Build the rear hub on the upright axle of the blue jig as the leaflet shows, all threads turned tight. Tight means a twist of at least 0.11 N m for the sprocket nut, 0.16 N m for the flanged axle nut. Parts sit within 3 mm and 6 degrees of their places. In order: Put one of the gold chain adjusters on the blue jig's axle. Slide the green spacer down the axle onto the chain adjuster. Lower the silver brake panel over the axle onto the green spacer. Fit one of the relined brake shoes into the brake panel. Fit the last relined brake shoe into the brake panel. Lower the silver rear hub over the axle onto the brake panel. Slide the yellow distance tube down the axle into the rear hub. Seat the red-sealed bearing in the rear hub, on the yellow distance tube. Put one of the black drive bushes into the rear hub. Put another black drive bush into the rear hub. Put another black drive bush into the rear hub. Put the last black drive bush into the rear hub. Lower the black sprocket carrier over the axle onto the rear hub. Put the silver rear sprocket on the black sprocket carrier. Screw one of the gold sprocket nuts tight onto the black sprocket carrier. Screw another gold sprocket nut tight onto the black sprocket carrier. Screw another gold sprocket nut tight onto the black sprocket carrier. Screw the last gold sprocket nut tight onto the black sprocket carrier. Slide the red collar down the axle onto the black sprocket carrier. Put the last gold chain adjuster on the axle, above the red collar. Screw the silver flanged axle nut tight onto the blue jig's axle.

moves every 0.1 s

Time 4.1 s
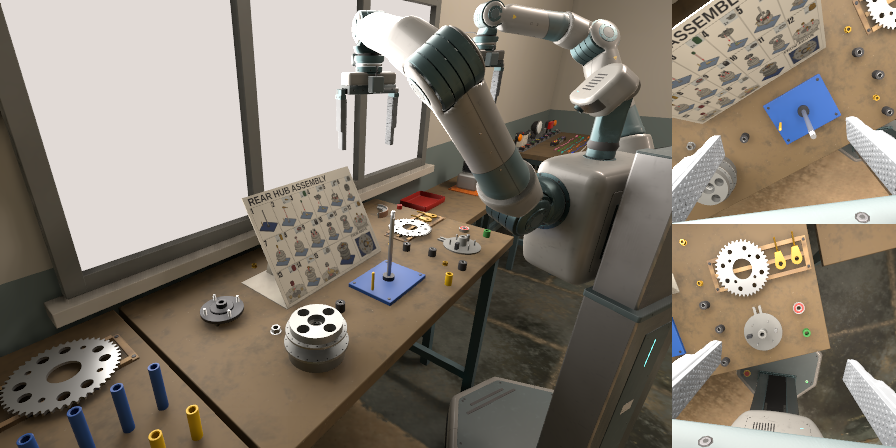C523 R610536560500600500590500544128e693486561 L517550490501600500589499545128e541502411

R502499499 L502499499
R502498499 L502498499
R502495499e498496500 L502494499e499495501
R502490500e498491501 L501489500e499490501
R502483500e498484501 L501483500e499483501
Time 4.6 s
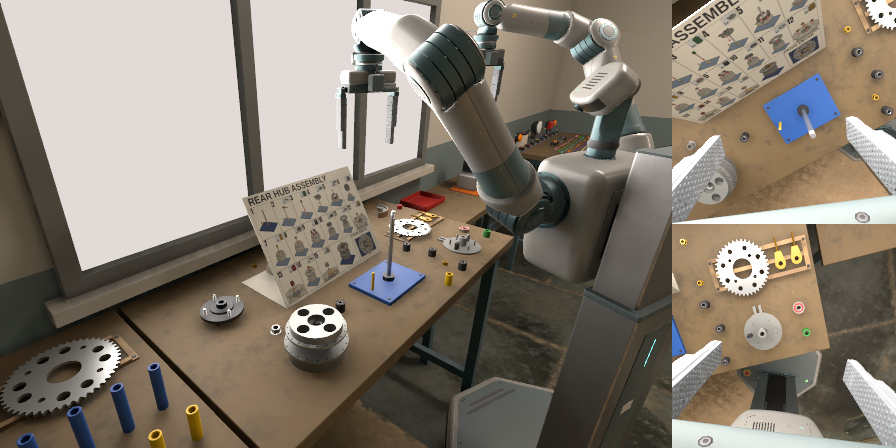C523 R610535560500600500590500544128e693485561 L517549490501600500589499545128e541501411

R502478500e498479501 L502478500e499478501
R502472499e498475500 L502472499e499474501
R502468499e497473499 L502467499e500471502
R501466499e497472499 L502465499e500470503
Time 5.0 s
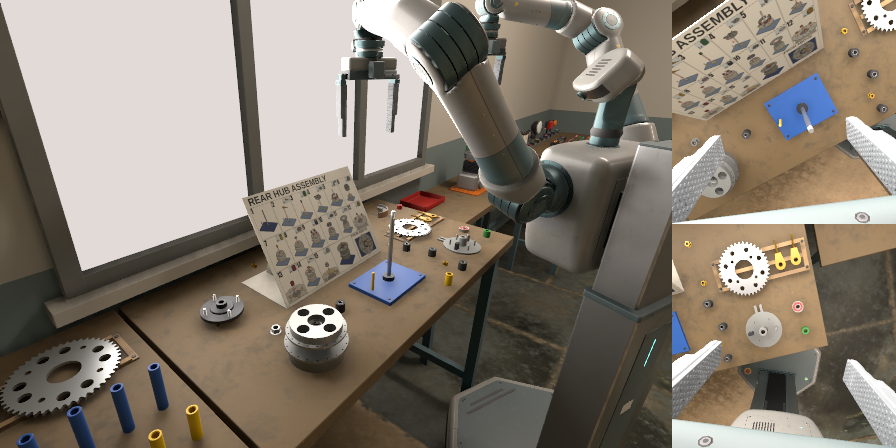C523 R610526560500600500590500544128e693477561 L517541490501600500589499545128e541493411

R501467499e497472499 L502466499e500470503
R502469500e498472500 L502469500e499471502
R502470500e498473501 L501470500e499472502
R502472500e499473501 L501472500e499473501
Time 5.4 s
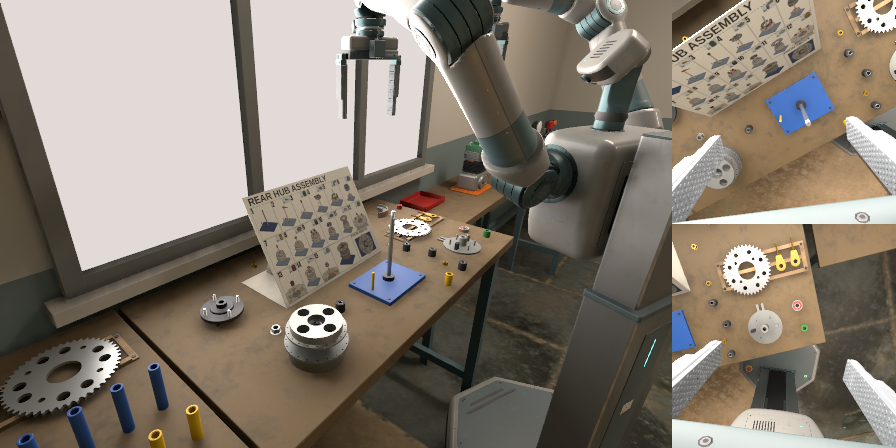C523 R610516560500600500590500544128e693468561 L518530490501600500589499545128e542484411

R502472499e498473501 L502472499e499473501
R502472499e498473500 L502471499e499472501
R502472499e498473500 L502471499e499473501
R502473499e498473501 L502472499e499473501
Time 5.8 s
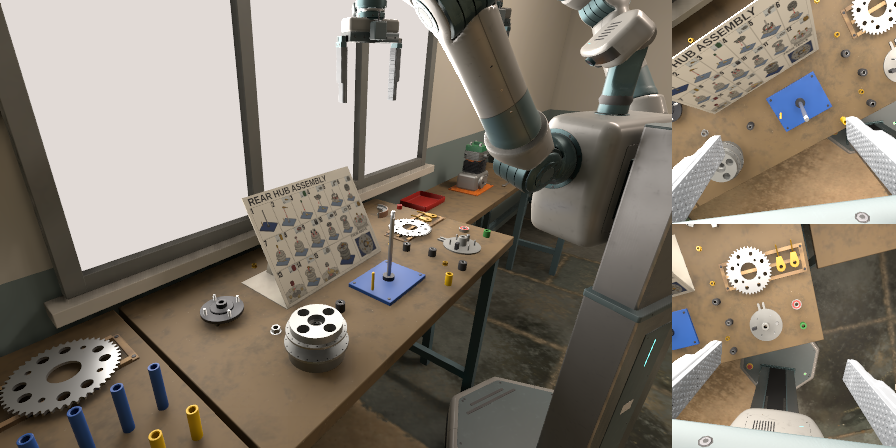C523 R610507560500600500590500544128e693459561 L517521490501600500589499545128e542475411

R502472500e498473501 L502472500e499473501
R502471500e498473501 L502471500e499472501
R502472500e498473501 L502472500e499472501
R502472499e498473500 L502471499e499472501
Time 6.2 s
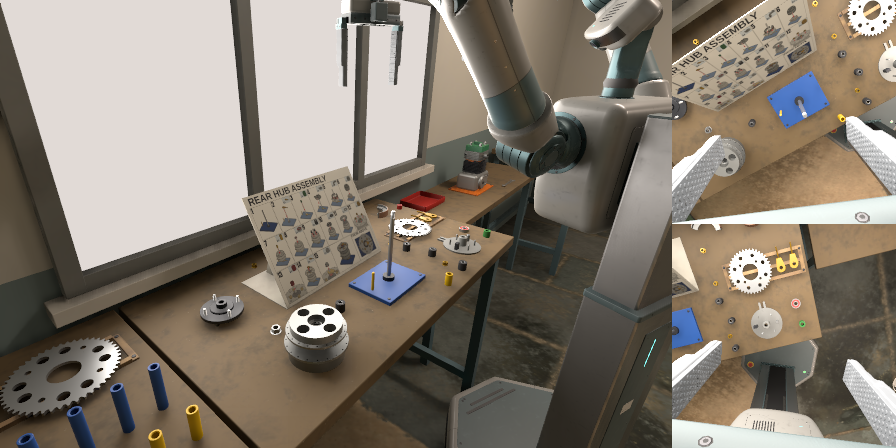C523 R610498561500600500590500544128e693450561 L517512490501600500589499545128e542466411

R502472499e498473500 L502471499e499473501
R502471499e498473500 L502471499e499473501
R502472499e498473500 L502472499e499473501
R502473499e498473501 L502473499e499473501
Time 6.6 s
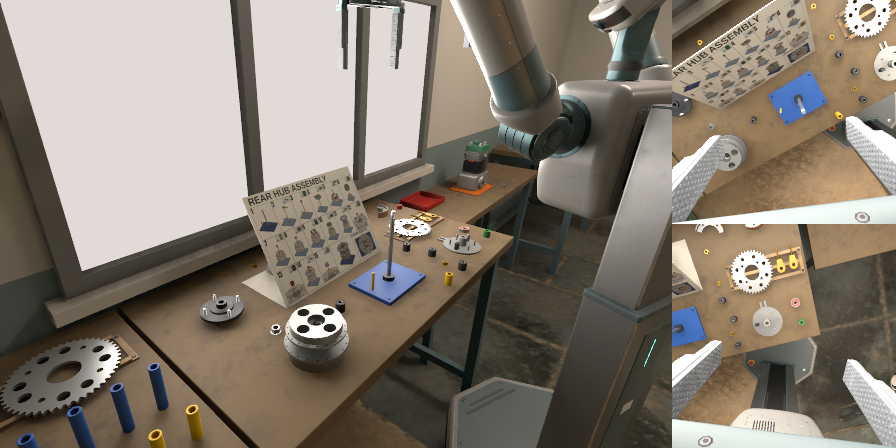C523 R610489560500600500590500544128e693441561 L518503490501600500589499545128e542457411

R502472500e498473501 L501471500e499472502
R502472500e498473501 L501471500e499472502
R502471500e498473501 L502471500e499472502
R502471499e498473500 L502471499e499473501
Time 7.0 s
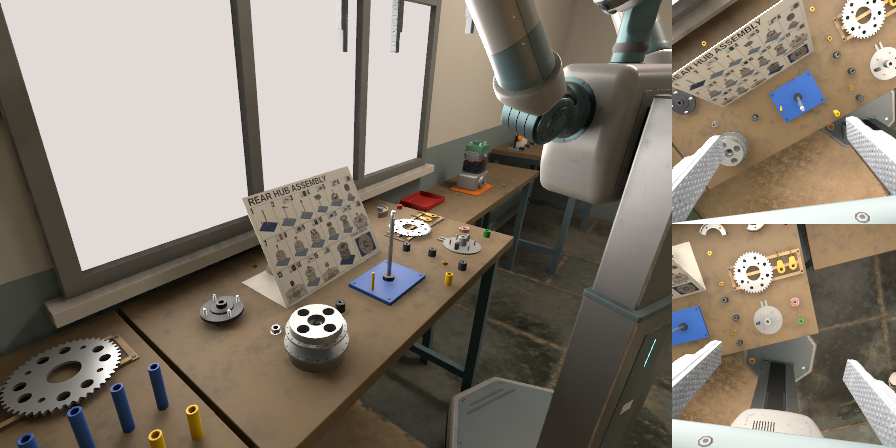C523 R610480561500600500590500544128e693432561 L517494490501600500589499545128e542447411

R502473499e498473501 L502473499e498474501
R502477499e499473502 L502477499e497475500
R502483499e499479502 L502483499e497480500
Re499487502 L502489499e498487500
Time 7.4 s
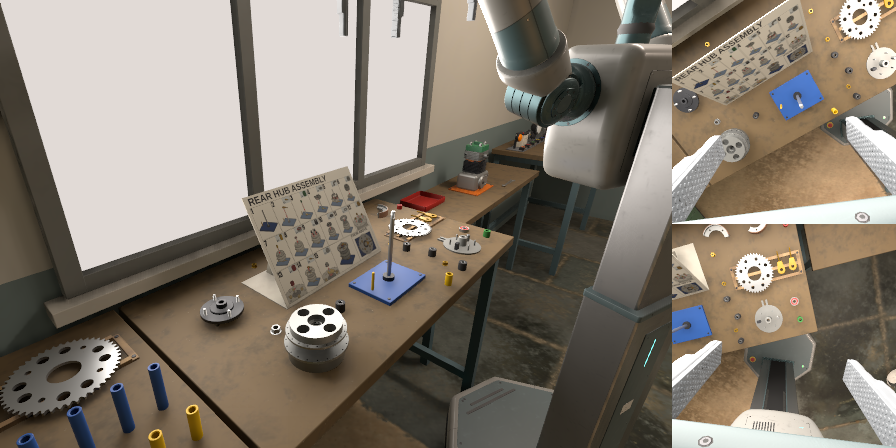C523 R610472560500600500590500544128e693423561 L517487490501600500589499545128e541439411

R502495500
hold
hold
hold
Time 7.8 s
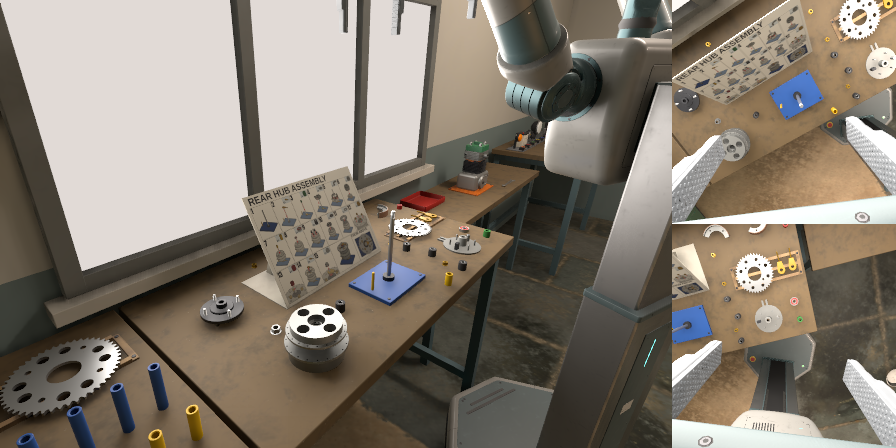C523 R610471561500600500590500544128e693421561 L517486490501600500589499545128e541438411

hold
B500502501
B499508503
B497518507
R499499497 B495528511
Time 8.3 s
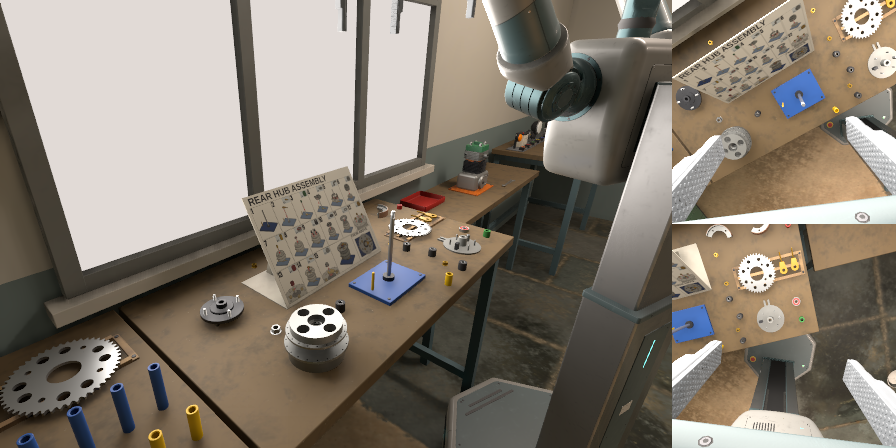C523 R608471559500600500589500545128e689421560 L516485488500600500589500546128e539438407

B493537515
B491544517
B490551520
B489556522
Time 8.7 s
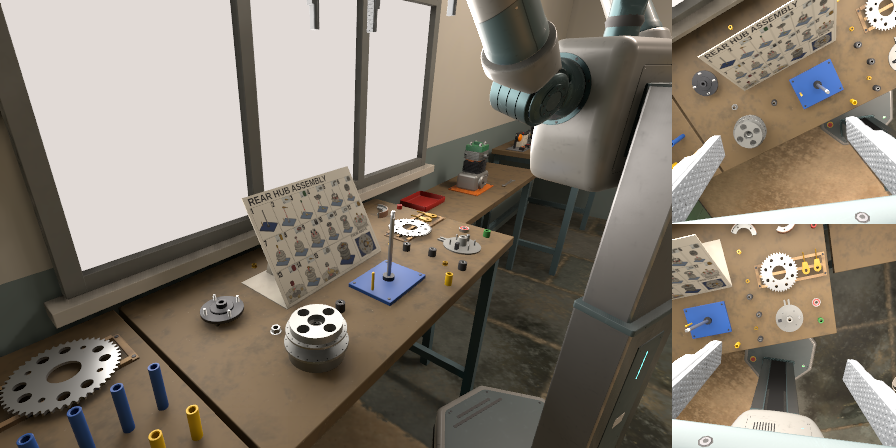C523 R588471544500600500587500550128e671421549 L499486468501600500587499550128e528438390

B489559523
B488560524
B488560524
B488559524
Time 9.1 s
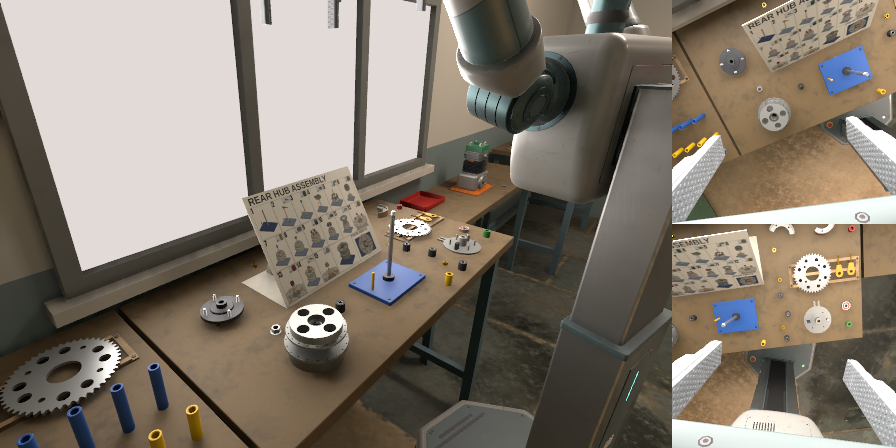C523 R562471523500600500583500555128e645421534 L479486441501600500583499556128e513438365

B489557523
B490552521
B492546518
B493539516
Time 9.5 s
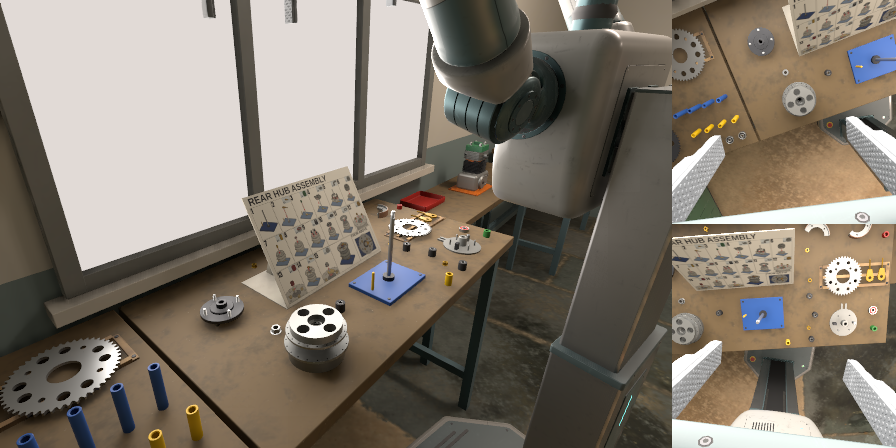C523 R541471501501600500580499560128e623421519 L463486415501600501580499561128e502438342

B495531513
B496522509
B498513505
hold
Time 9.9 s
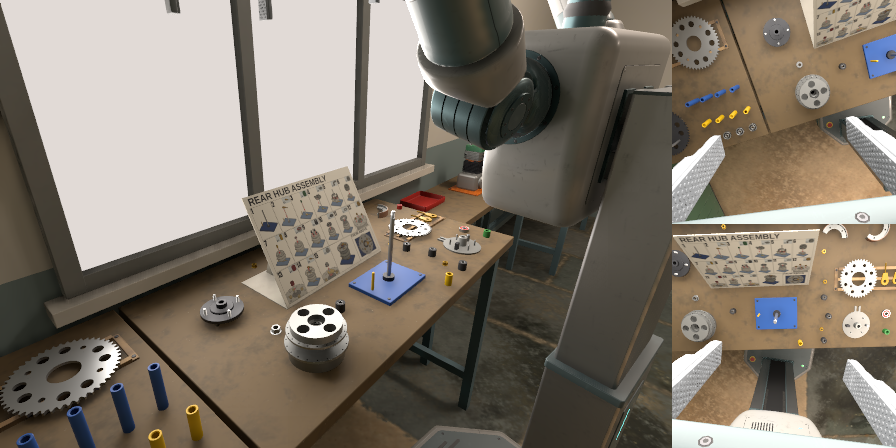C523 R531471492501600500578499563128e614422512 L456486403501600500578499563128e497437332

hold
hold
hold
hold
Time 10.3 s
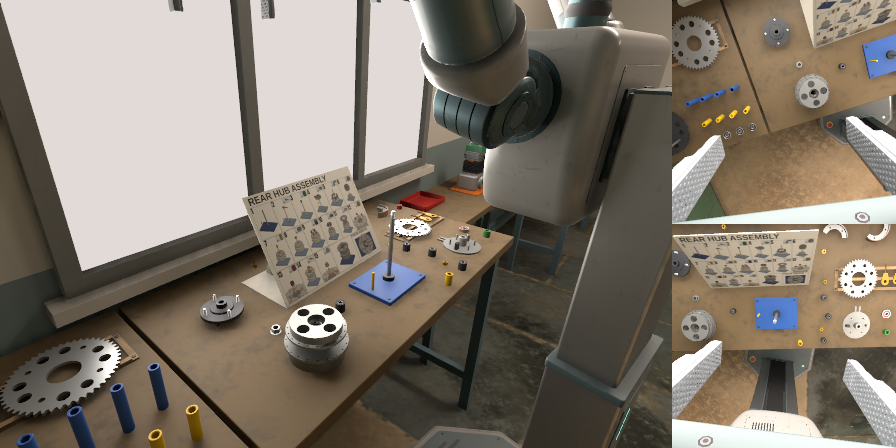C523 R532471494500600500578500563128e613421512 L457485405501600500578500563128e497438332

hold
hold
hold
hold
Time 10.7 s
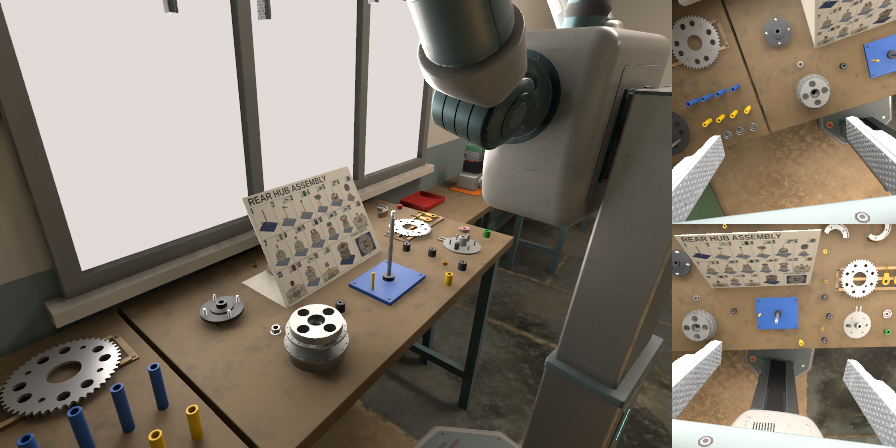C523 R531471492500600500578500563128e613421511 L456486403501600500578499563128e497438331

R506509508500500500460
R509521514500499500460 L502499500
R513539525500499500460e513512528
R517552534500498500460e519517536
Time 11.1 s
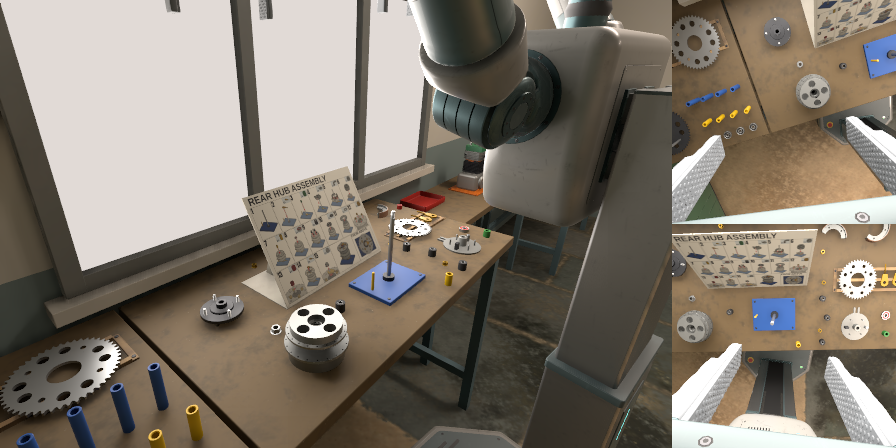C523 R533477496500600500577500563086e615423516 L457486404501600500578499563128e497438331

R521562542500498500460e522521541
R523566545500498500473e522525543
R524567545500497500500e521528543
R523568545e519530542
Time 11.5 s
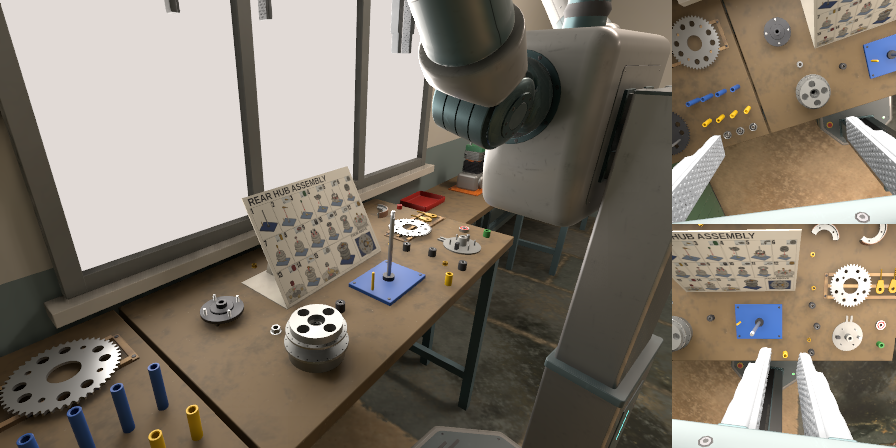C523 R540498510500600500576500565028e623431529 L457486404501600500578499563128e497438331

R522568544500497500500e518532540
R522568544e518533538
R522568545500498500500e518535536
R523568545500498501500e517536534
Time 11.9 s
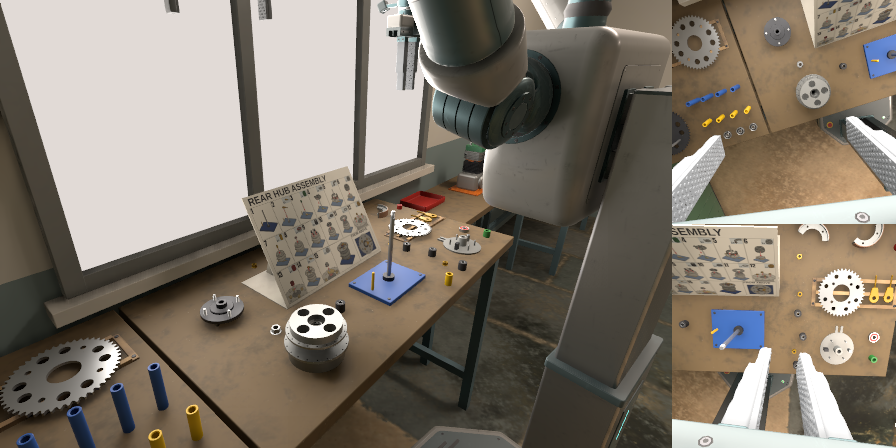C523 R546521525500600500574500567028e629441542 L456486404501600500578499563128e497438331

R523568546500497501500e517538533
R523568545e516539531
R523568545500498500500e514541530
R522568545501498500500e513541527
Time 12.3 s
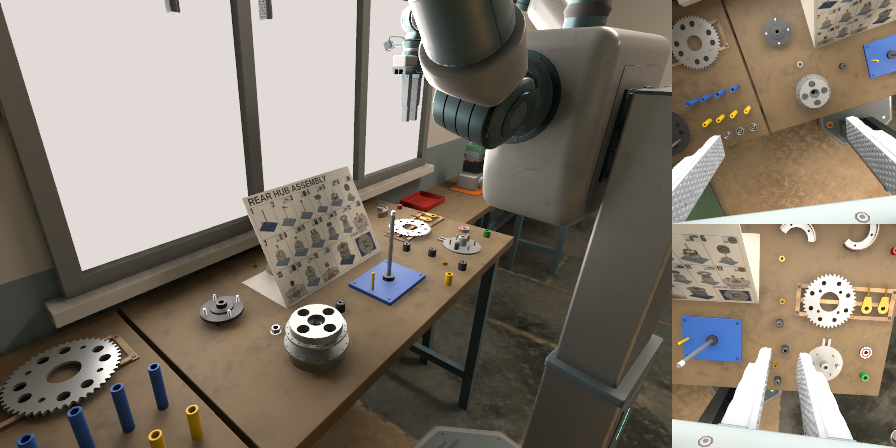C523 R554543540500600499572501569028e635454552 L457485404501600500578499563128e497438331

R522567545501498500500e515547528
R522568545501497500500e517555529
R523568545
R523568546500498500500e518561525
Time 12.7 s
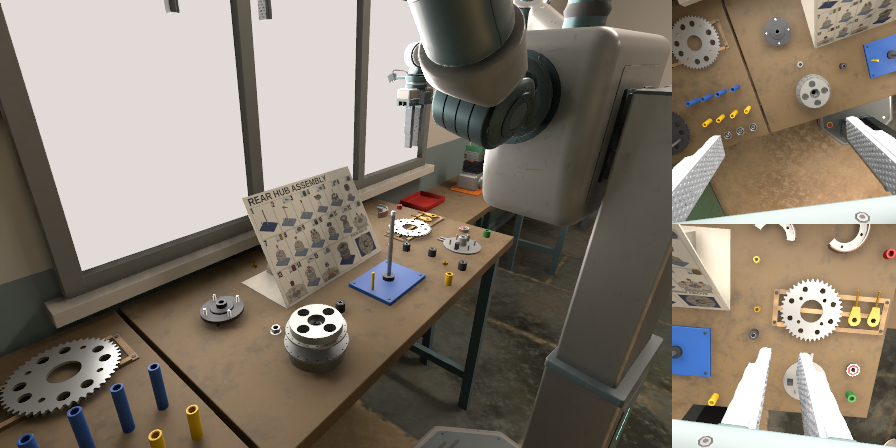C523 R560566555500600499570500571028e641470562 L456486404501600500578499563128e497438331

R523568546500498501500e519560521
R522568545501498501500e517557517
R522568545501498501500e511548512
R522568545501497500500e509551510
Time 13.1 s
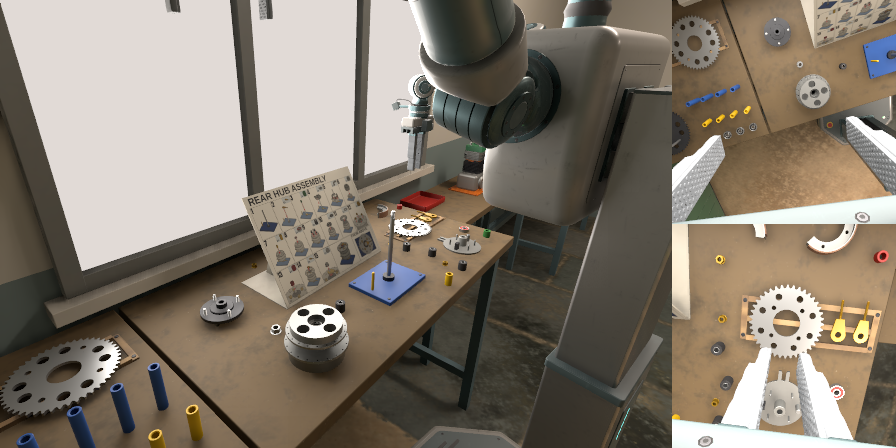C523 R567589570500600499569501573028e646489568 L457485404501600500578499563128e497438331

R522568545e510552508
R522568545501497500500
R522568545
R521567544501498501500
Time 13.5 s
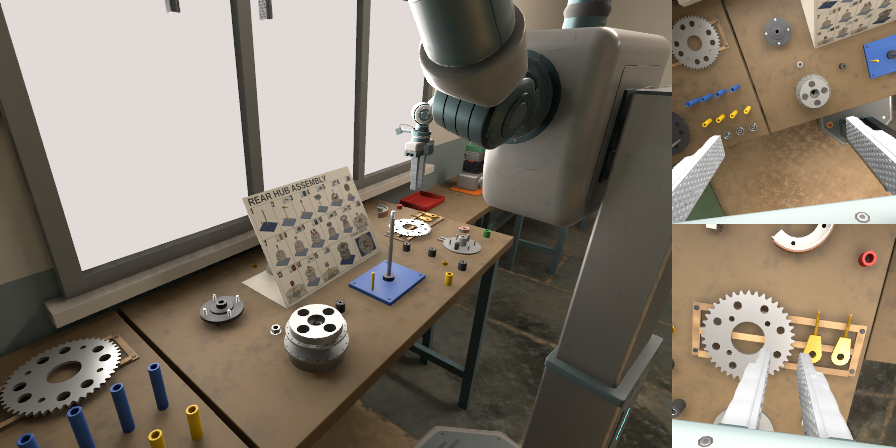C523 R574611584500600499566501575028e649505570 L457485404501600500578499563128e497438331

R518563538501498501500
R514557530
R508544518
R504530509
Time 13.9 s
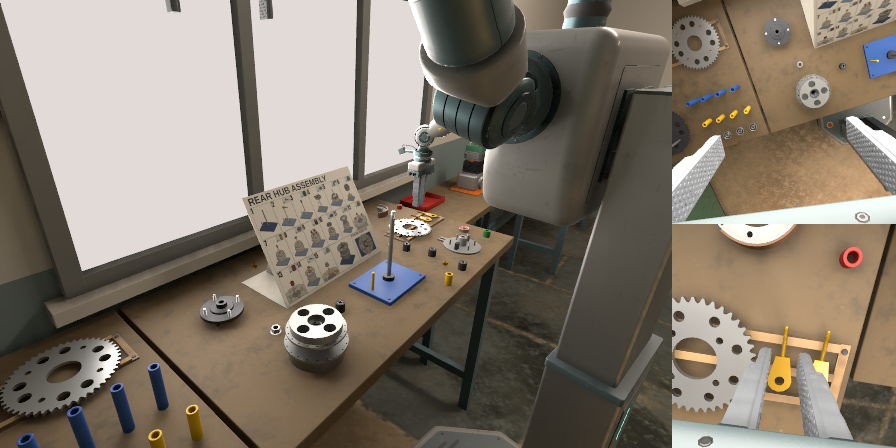C523 R580631595500600499565501576028e647518570 L457485404501600500578499563128e497438331

R501515503
R500506500
hold
hold
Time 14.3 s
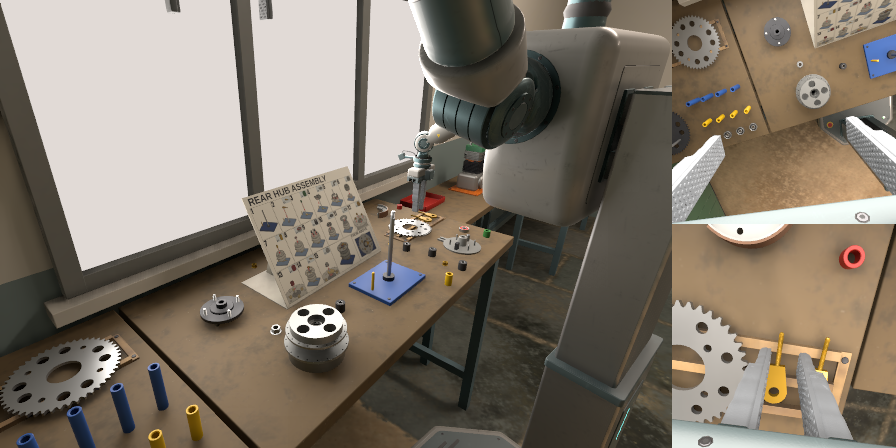C523 R580635596500600500565500576028e646521570 L457485404501600500578499563128e497438331

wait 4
R501498499
hold
hold
hold
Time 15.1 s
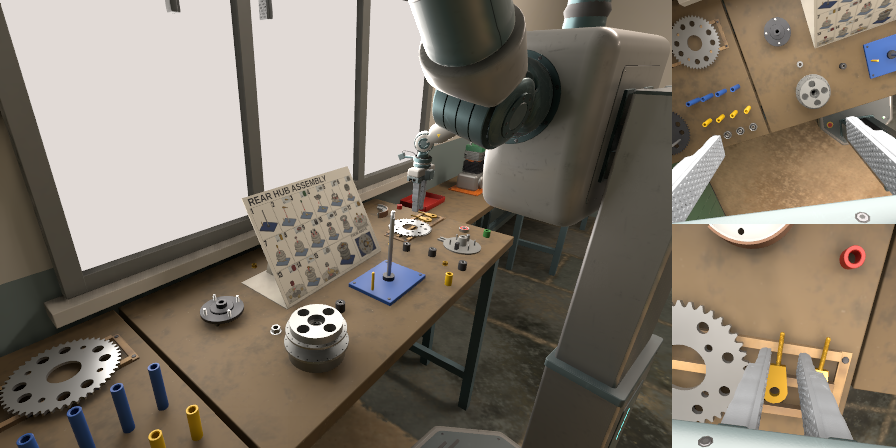C523 R580635596500600500565500576028e646520570 L457485404501600500578499563128e497438331

R500506497500499500500e493502500
R499514496
R499519495
R500519497
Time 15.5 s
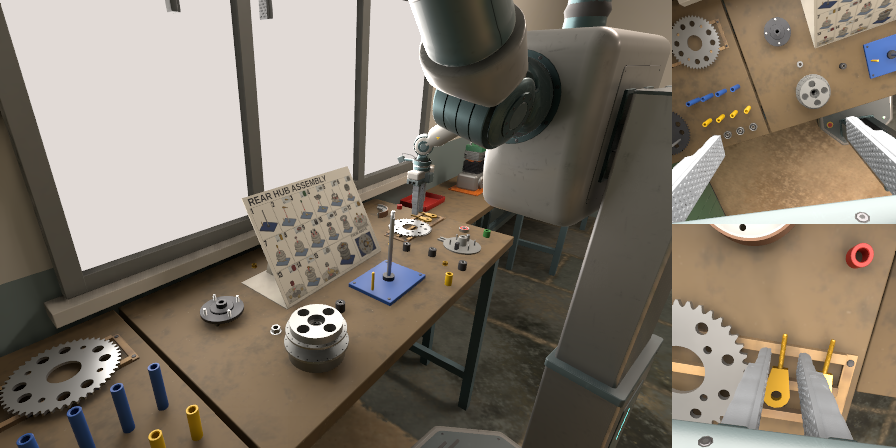C523 R579638595500600500564500577028e645522570 L457485404501600500578499563128e497438331

R500513498
R501507499
hold
hold
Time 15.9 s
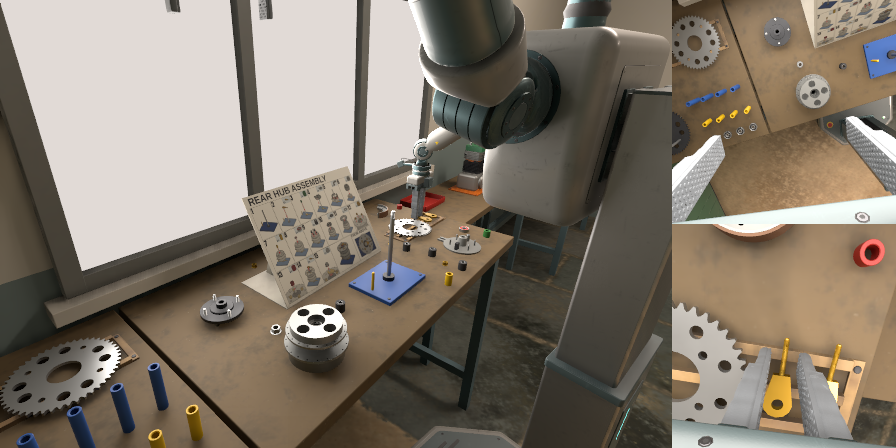C523 R579642595500600500564500577028e644524570 L457485404501600500578499563128e497438331

R501499499500500500472
hold
hold
hold
hold
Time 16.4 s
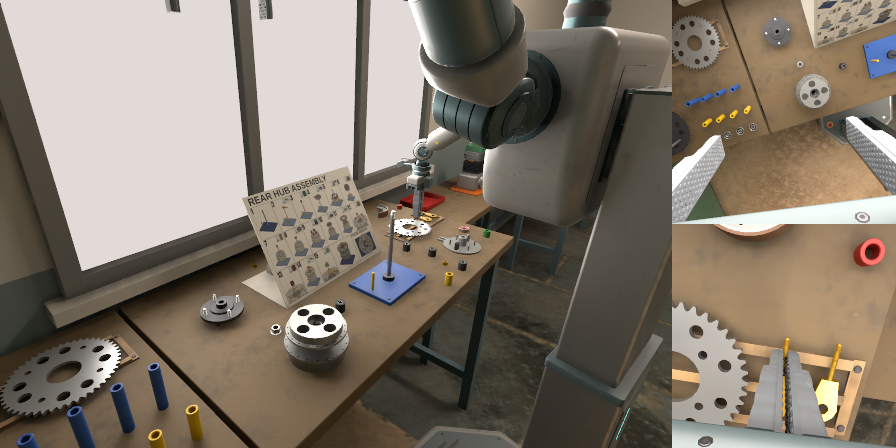C523 R579642595500600500564500577004e644524570 L457485404501600500578499563128e497438331

hold
R500489497500502500500
R497479492500505500500
R491469479500513500500
R483466464500520500500
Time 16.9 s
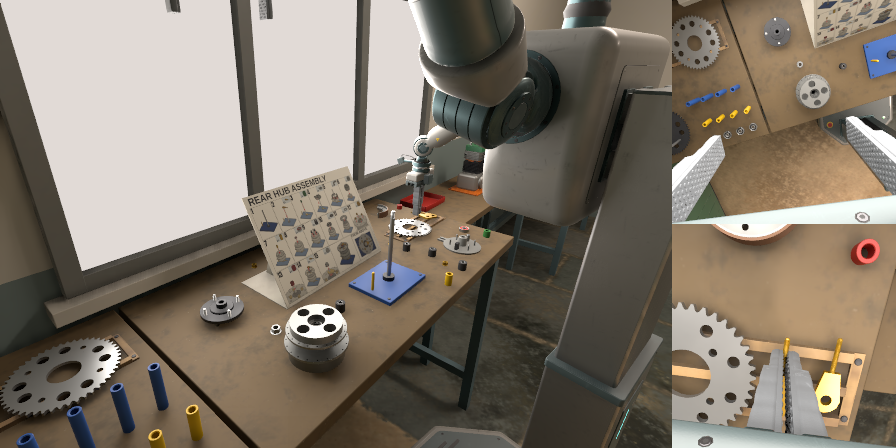C523 R578637593500600500568500573004e645521570 L457485404501600500578499563128e497438331

R476464449500526500500e491473501
R471464440500529500500
R469463436499531500500
R469465435499532500500
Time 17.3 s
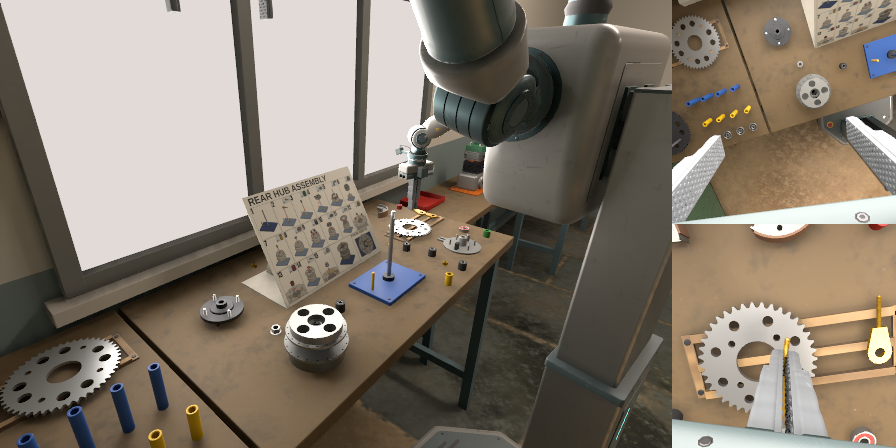C523 R569626575500600501587500549004e641512570 L457485404501600500578499563128e497437331

R469464435499532500500e472480498
R469464435499532500500e465480496
R469464434499533500500e461477494
R470465434499535500500e458480492
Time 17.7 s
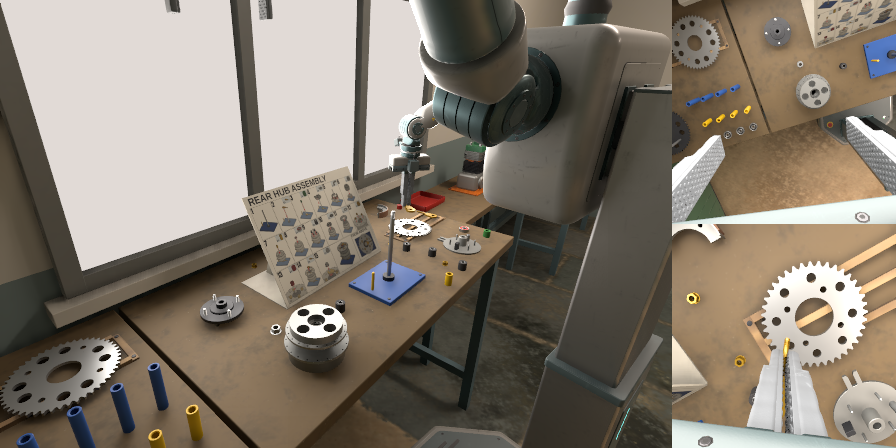C523 R558614554500600500599500515004e631505569 L457486404501600500578499563128e497438331

R470464434500536500500
R470464435500536500500
R469464434500535500500
R469464435499533500500e451479483
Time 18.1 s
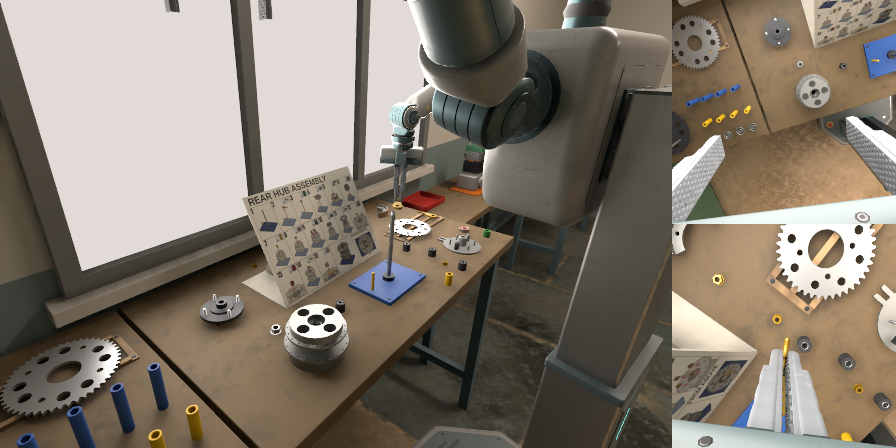C523 R547603533500600501597500475004e617498566 L456486404501600500578499563128e497438331

R469464435499531500500e447478478
R470465436499528501500e448477475
R474469442500524501500
R479473451500520501500
